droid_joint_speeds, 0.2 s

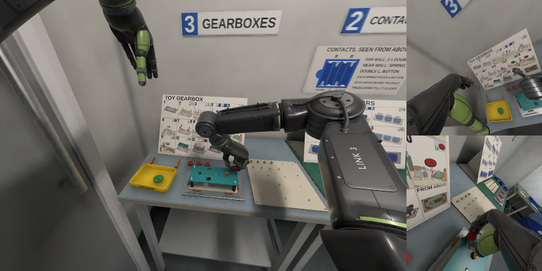R joints 120 42 -124 100 95 -110 155, 443 -329 60, -1 -1 -100, -31 -95 2, 17, tips 15 31 124, 24 63 125, 6 63 125, -10 42 56, -22 42 51. L joints 132 -10 -82 32 96 -92 27, 523 -82 391, -1 0 -100, -94 34 1, 96, tips 15 12 123, 21 -106 124, 4 -106 125, -13 -107 121, -28 -104 102. Torso joints 259. Base. Camera 104 -40 445, 79 -37 -50, -42 -91 0

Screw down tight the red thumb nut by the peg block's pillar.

[0.06, -0.16, -0.18, -0.33, 0.47, -0.03, 0.52, 0.98, 0.000, 0.000, 0.000, 0.000, 0.000, 0.000, 0.000, 0.000, 0.000, 0.000, 0.000, 0.000, 0.000, 0.000, 0.000, 0.01, -0.01, 0.00, -0.02, 0.00, -0.01, 0.00, 0.00, 0.000, 0.000, 0.000, 0.000, 0.000, 0.000, 0.000, 0.000, 0.000, 0.000, 0.000, 0.000, 0.000, 0.000, 0.000, -0.004, 0.000, 0.000, 0.00]
